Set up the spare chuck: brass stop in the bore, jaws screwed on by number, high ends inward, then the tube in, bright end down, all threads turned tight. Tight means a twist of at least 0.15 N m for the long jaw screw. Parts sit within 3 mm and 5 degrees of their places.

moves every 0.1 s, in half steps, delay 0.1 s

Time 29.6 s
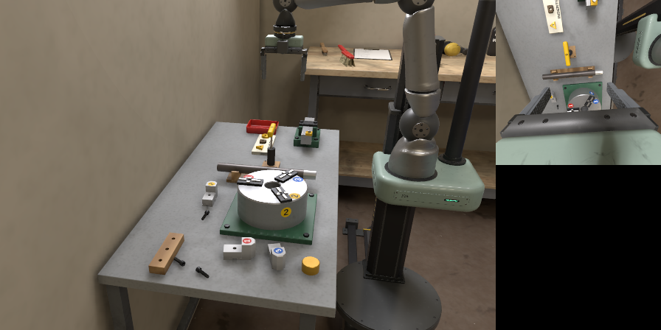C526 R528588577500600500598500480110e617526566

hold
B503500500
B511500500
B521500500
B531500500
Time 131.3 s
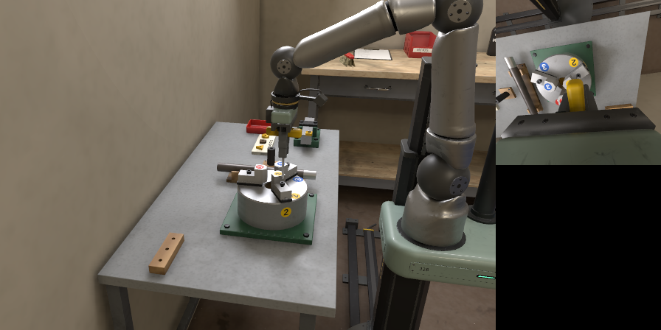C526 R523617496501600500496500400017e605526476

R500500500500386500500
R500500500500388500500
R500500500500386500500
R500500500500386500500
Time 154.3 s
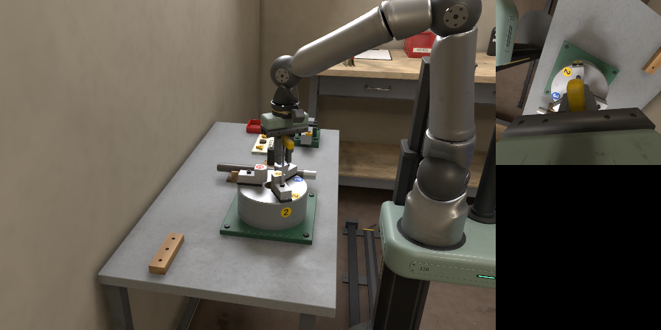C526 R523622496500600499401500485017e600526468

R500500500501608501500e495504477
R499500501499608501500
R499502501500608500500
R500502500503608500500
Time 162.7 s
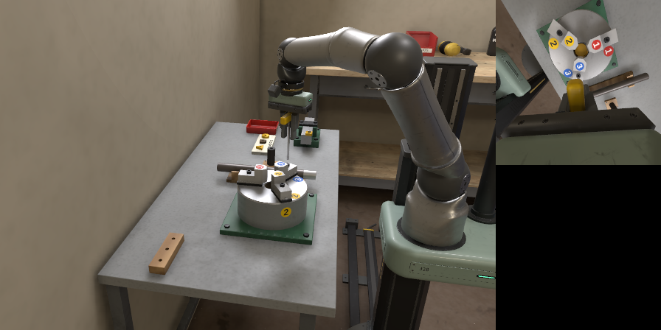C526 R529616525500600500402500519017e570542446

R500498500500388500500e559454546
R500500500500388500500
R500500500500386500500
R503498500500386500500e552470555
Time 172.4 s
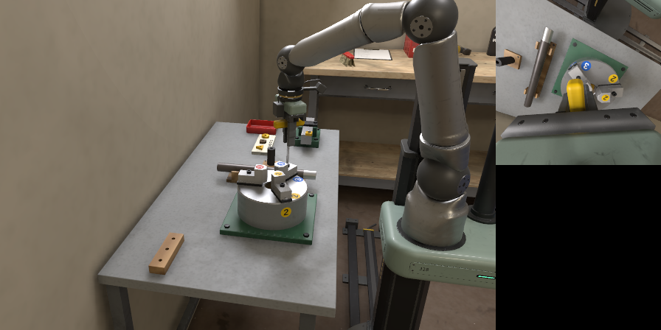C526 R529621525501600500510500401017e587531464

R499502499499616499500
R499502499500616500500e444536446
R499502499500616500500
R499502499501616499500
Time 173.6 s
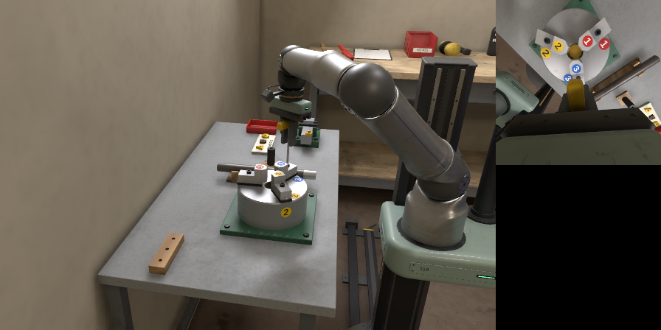C526 R528621525498600499446500584017e551562438

R501502501501614499500
R501502501500606500500e459562495
R501502501500568500500
hold
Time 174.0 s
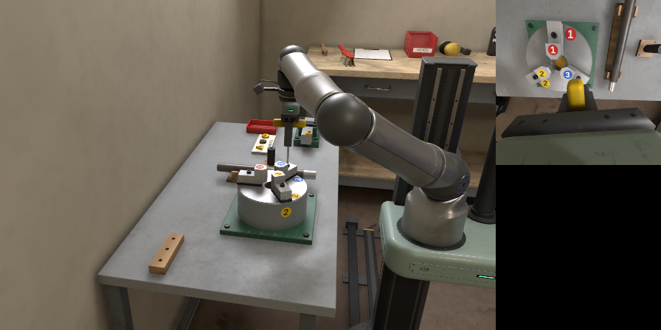C526 R528621525498600500523500597017e542574437

hold
hold
R500484500500490500500
R500470500500472500500
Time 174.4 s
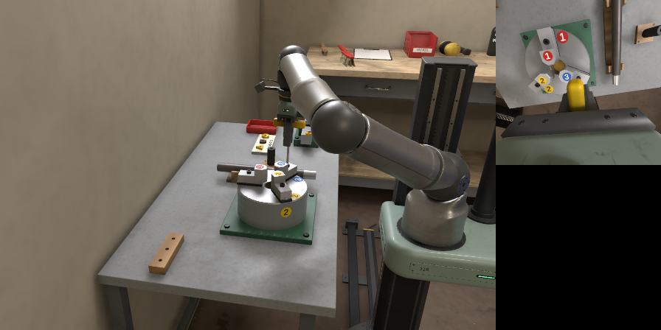C526 R528621525498600500527500596017e543574437

R501476499500436500500
R501492499500404500500e537448504
R501498499500390500500e542444507
R499500499500386500500
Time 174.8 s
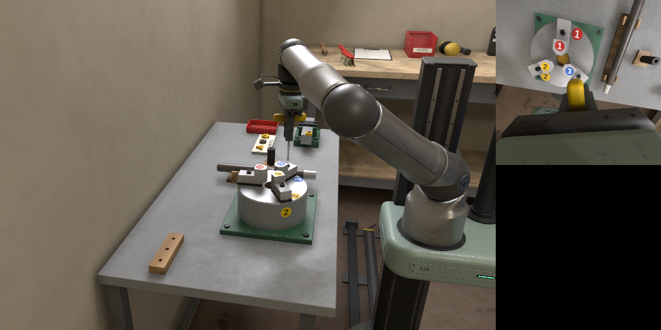C526 R528617525498600499471500596017e551562438

R500498500500386500500e550438516
R501498499500386500500
R501500499500388500500
R501500499500388500500e554446529
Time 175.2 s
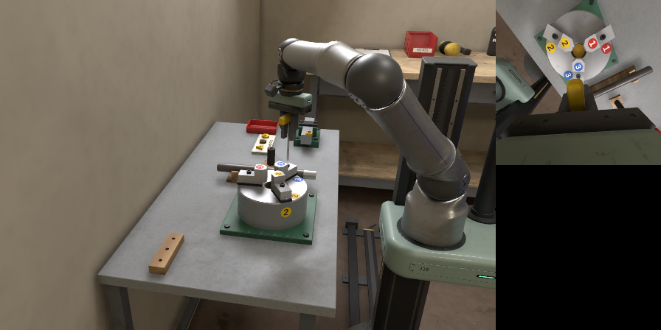C526 R528617525499600498408500539017e563548443

R500498500500386500500
R501498501500386500500e557452540
R501500501500388500500
R500500500500388500500
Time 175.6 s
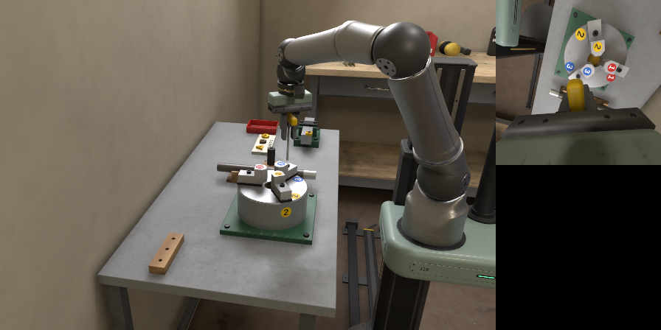C526 R529617525501600498411500455017e575538452

R501498501500386500500e556462551
R501498501500388500500
R500500500500388500500
R501500501500388500500e541480546
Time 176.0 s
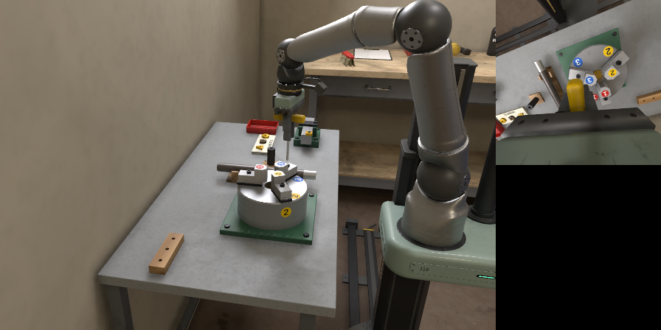C526 R529617525502600500488500401017e588530464

R500500503500388500500
R499500501500386500500
R499498501500388500500
R500498500500388500500
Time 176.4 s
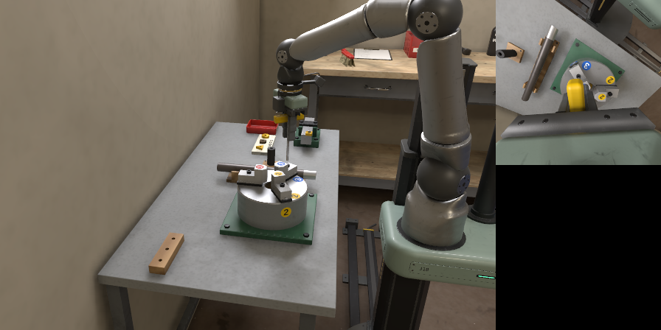C526 R529617526501600501560500420017e594528471

R500500500500386500500
R500500500500386500500
R497500500500386500500
R499500501500396500500
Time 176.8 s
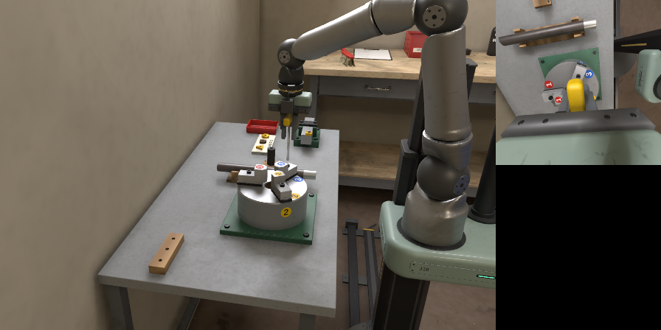C526 R529617526500600502600500494017e597527475

R500500500500436500500
hold
hold
R500498500500500500500
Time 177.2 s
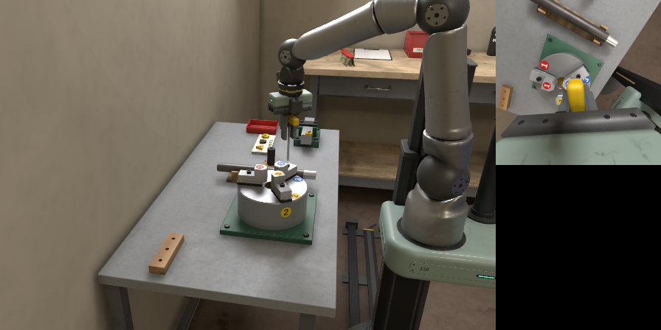C526 R529617526500600502594500533017e598527476

R500500500
R499508501
R499516501
R500520500
R500518500500508500500
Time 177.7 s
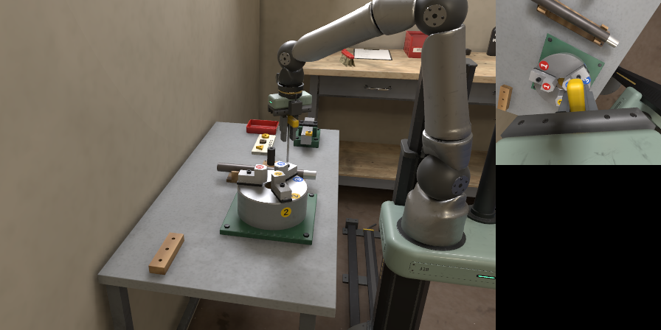C526 R528620526500600502594500533017e596527475

R500510500500548500500e486504488
R501504501500592500500e486504483
R501500499500612500500
R501500499500616500500
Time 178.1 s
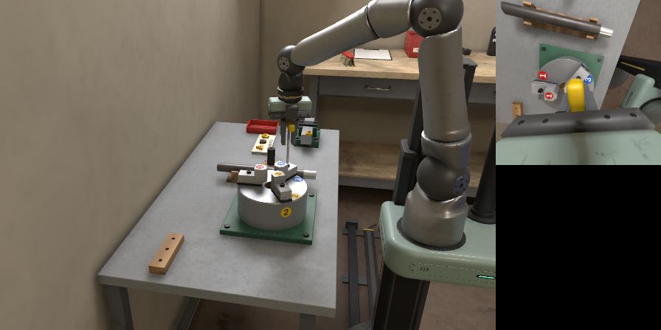C526 R529621526500600502599500486017e593528472

R501500499500616500500e478506474
R501502499500616500500
R500502497500614500500
R500502497500614500500e464516459
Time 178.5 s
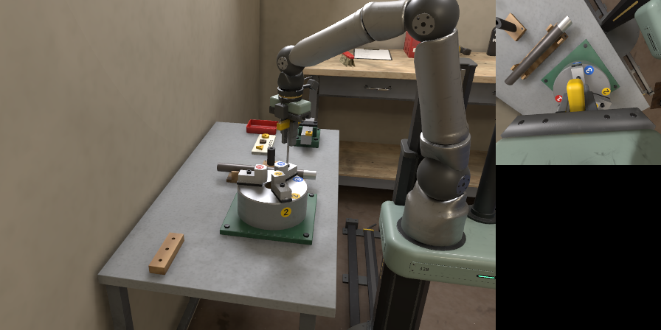C526 R529621526502600501552500414017e588530466

R499502499500616500500
R499502499500616500500
R499502499500616500500e448534448
R499502499500616500500
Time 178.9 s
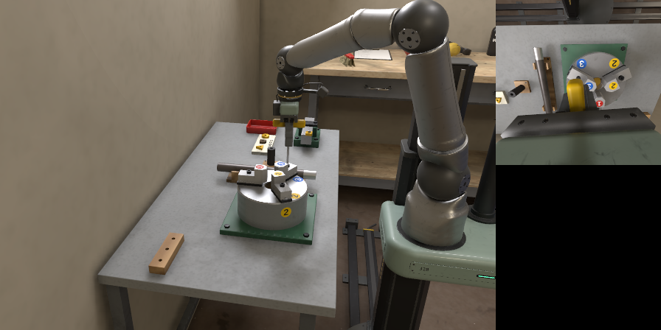C526 R529621525502600499466499406017e578535456

R499502499501616499500
R499502499501616499500e441548452
R497502500500614500500
R499502501500614500500e439558461
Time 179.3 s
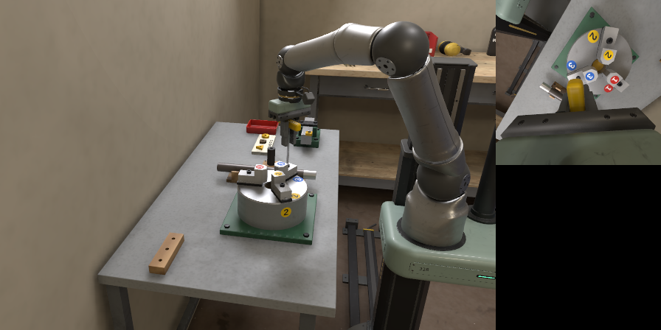C526 R529621525500600498402500478017e566545446

R499502501500614500500
R497502500501616499500
R499502501501616499500e448564474
R499502501500616500500
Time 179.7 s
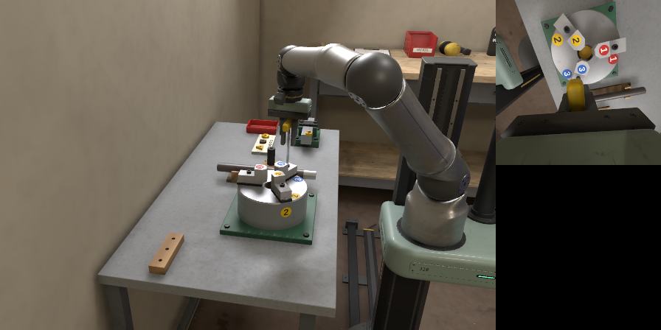C526 R528621525499600498415500552017e553559439

R499502501500616500500e452564484
R500502503500616500500
R500502503501616499500e456566492
R501502501501606499500
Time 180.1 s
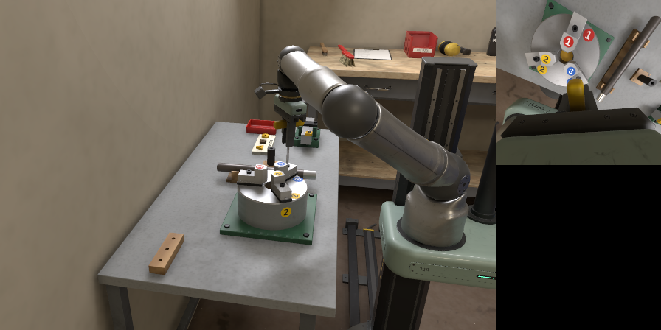C526 R528621525498600499487501599017e544572437

R501502501501566499500
hold
hold
R500502500500500500500
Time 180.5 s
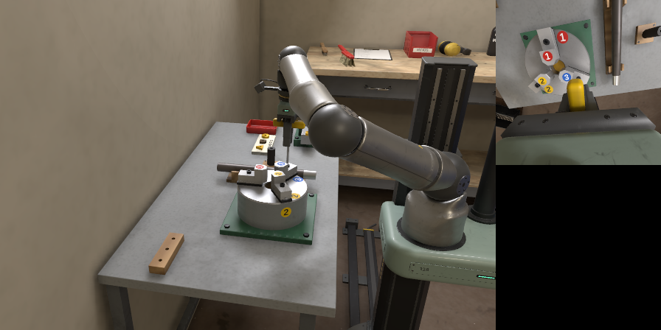C526 R528621526498600500528500596017e541576437

hold
R500498500500498500500
R500484500500488500500e503494500
R500470500500472500500
R500476500500438500500
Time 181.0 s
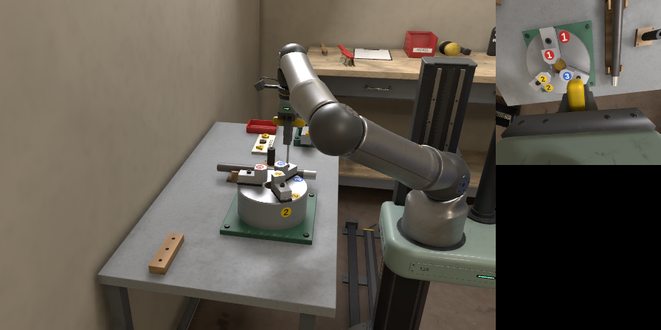C526 R528617526498600500511500599017e542574437

R501492499500404500500e537446501
R501498499500390500500e541444503
R501500499500388500500
R501500499500386500500e549438511
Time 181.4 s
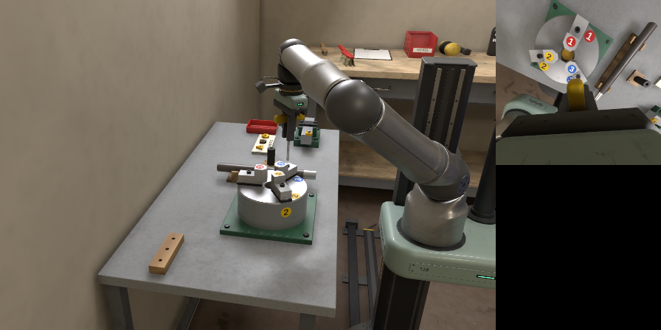C526 R528617525498600499442500582017e551561438

R501500499500386500500
R501498499500388500500e550442521
R501498499500388500500
R500500500500386500500
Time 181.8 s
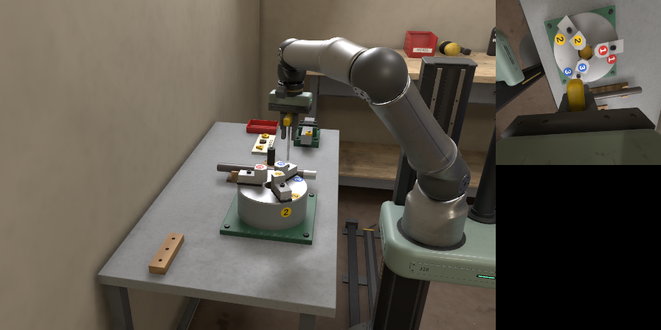C526 R528617525500600498400500508017e563548443

R501500501500386500500e556450536
R501498501500388500500
R501498499500388500500
R501498501500388500500e557460546
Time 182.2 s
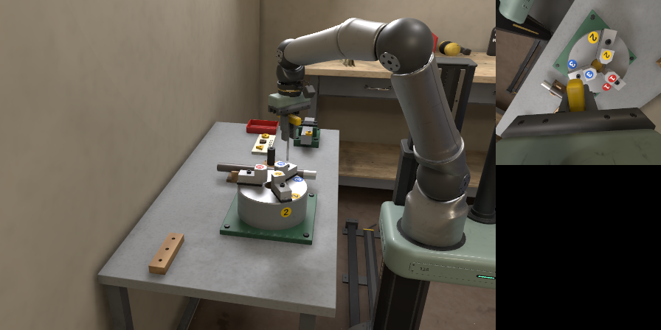C526 R529617525502600499438500422017e576537453

R500500503500388500500
R499500501500386500500e551470551
R501498501500388500500
R501500501500388500500
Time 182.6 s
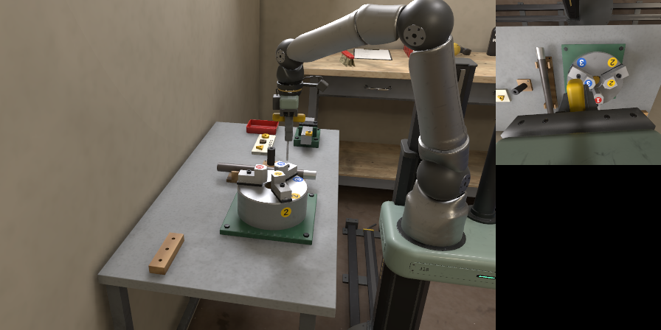C526 R529617525502600500509500400017e588530464

R500500503500388500500e533486538
R499498501500386500500
R497500500500386500500
R499500501500388500500
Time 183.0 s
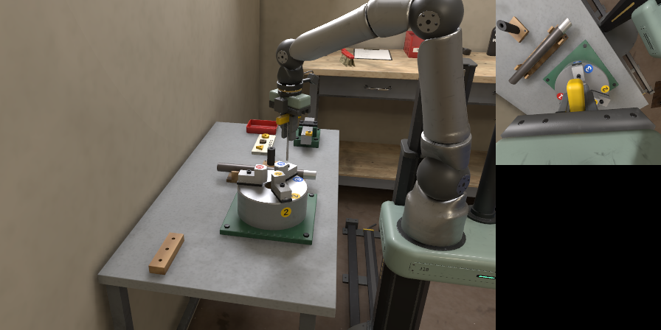C526 R529617526501600502582500443017e594528471

R500500500500388500500
R500500500500386500500
R497498500499394501500
R497500500500436500500
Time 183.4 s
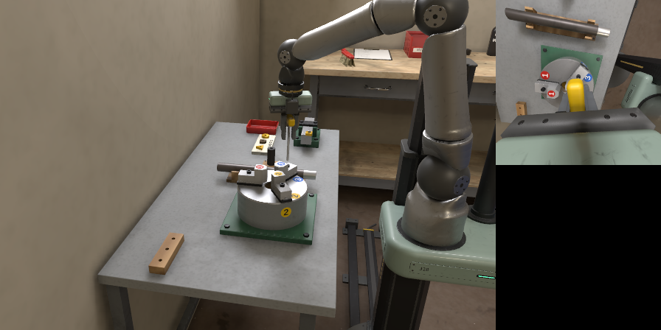C526 R528617526499600502597500524017e597527475

R500500500500478500500
hold
hold
R501508499
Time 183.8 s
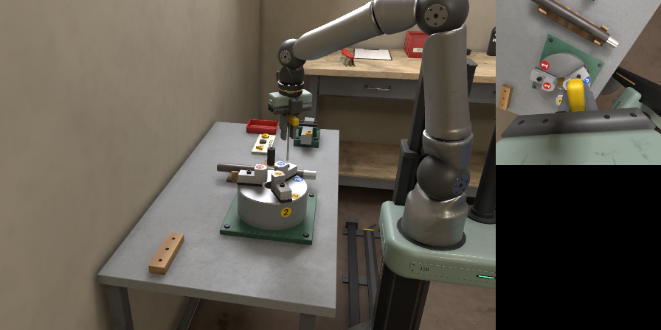C526 R528617526499600502594500534017e598527475

R501516499
R500520500
R500518500501508499500
R501512501501550499500
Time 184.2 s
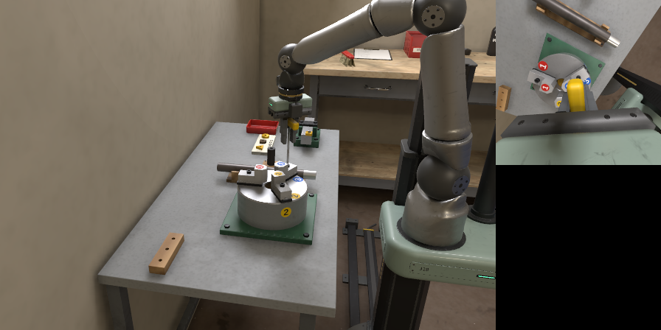C526 R528621526500600503596499526017e596527475

R503504500500594500500e485504481
R503500500500612500500
R501500499501614499500
R501500499500616500500
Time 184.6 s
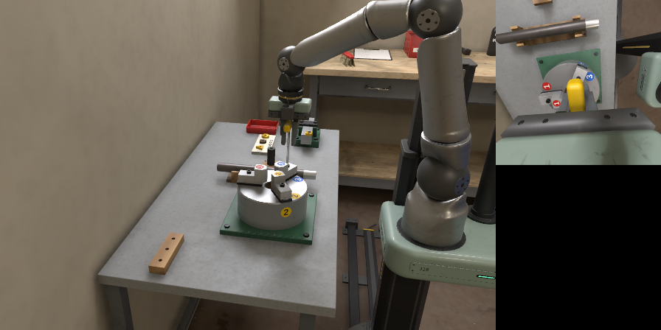C526 R529621526502600502583500445017e592528471

R501500499500616500500e470512465
R501500499500614500500
R500500497501614499500e460518455
R500502497500616500500
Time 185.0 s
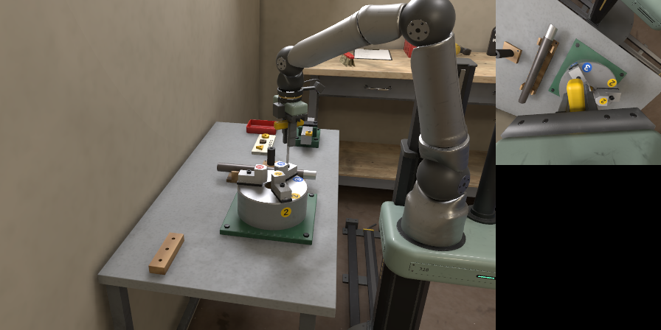C526 R529621526502600500521500402017e585531463

R500502497500616500500e448530448
R500502497500614500500
R500502497501614499500
R499502499500616497500e441548452
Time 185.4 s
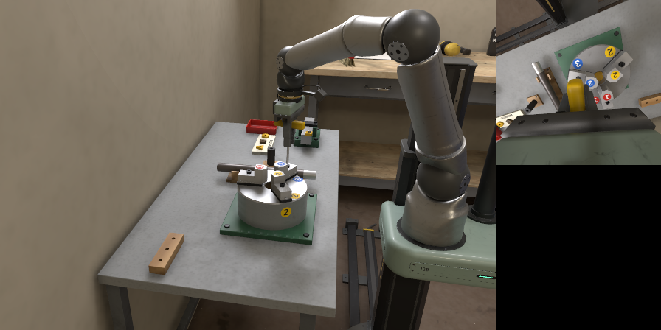C526 R529621525501600499437500422017e574538452

R499502499499614499500e438554454
R500502500500614500500
R500502500501616499500e443554463
R500502500501616499500
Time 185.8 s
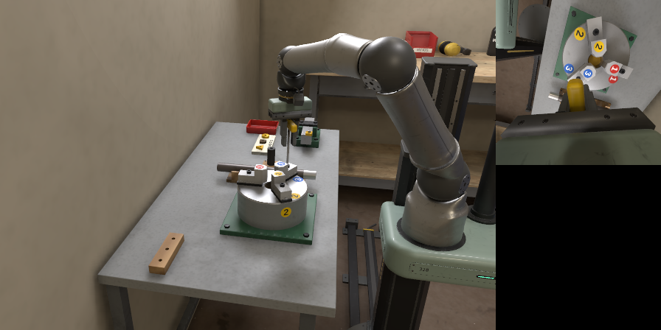C526 R529621525500600498400500500017e561550443

R499502501501614499500e446562474
R499502501500614500500
R499502501500606500500e452562484
R500502500501566499500
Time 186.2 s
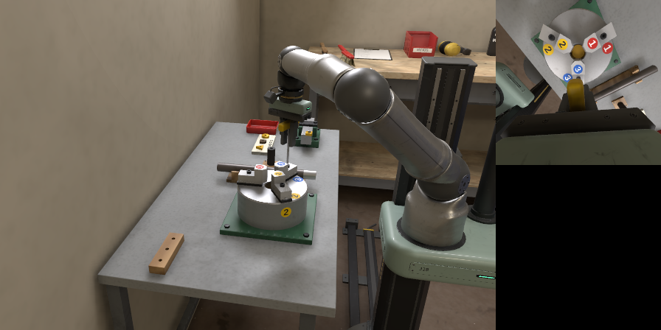C526 R528621525498600498434500575017e550563438

R501502501501524499500
hold
hold
R501500501500494500500
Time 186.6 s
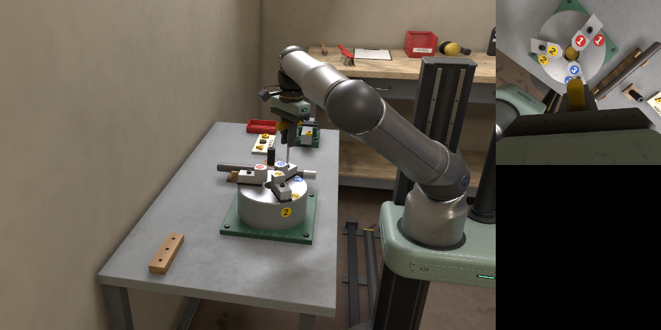C526 R528621525498600499441500581017e549565437

R501498501500488500500
R500488500501486499500
R500478503501482499500
R499482520500466500500
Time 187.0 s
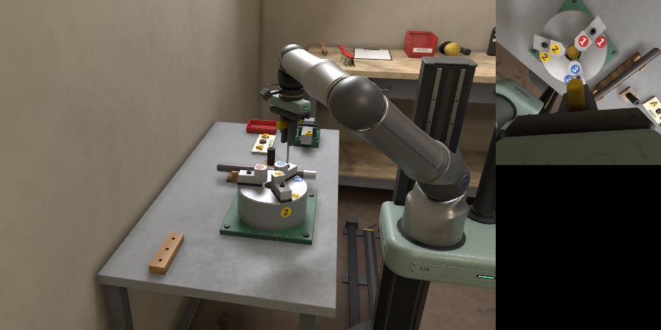C526 R528619525498600499433500574017e551562438

R496490539500446500500e507466545
R494498555500424500500e508462564
R492502565500408500500e512456577
R494502569500400500500e513458581
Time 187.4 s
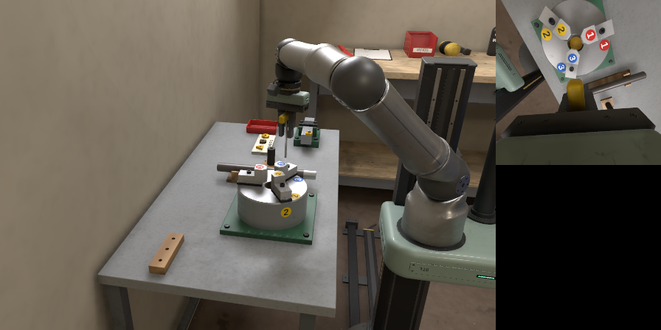C526 R527618536500600498404500528017e553554451

R491504566500398500500e513466578
R492506562501398501500e515474574
R492506562501398501500e512478571
R494506561500398500500e509484568
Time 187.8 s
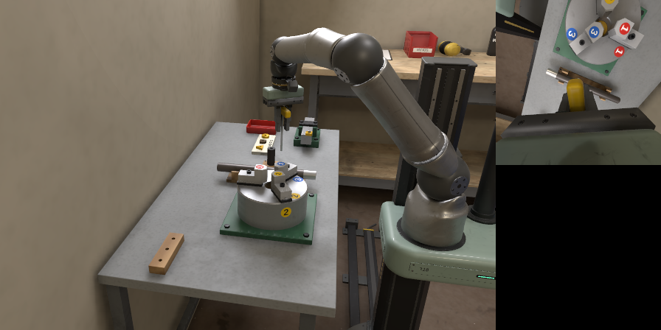C526 R526620551501600498412500452017e556547468

R494506561500398500500e508490567
R494508561500398500500e508496564
R493508559500398500500e507500562
R493510559501400501500e504504560
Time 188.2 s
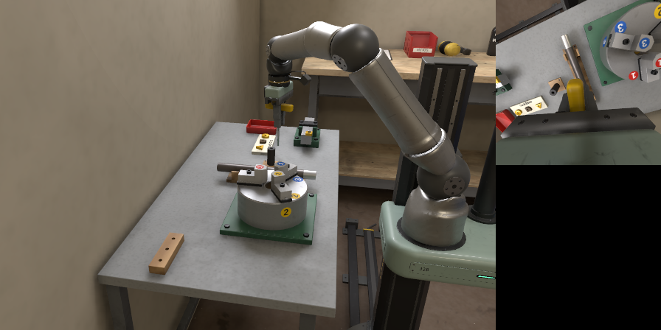C526 R524621564503600499472500404017e557546483

R494510561500400503500e504506560
R494512561500398500500e502508561
R492514562500398500500e502512561
R491516563500398500500e502516561
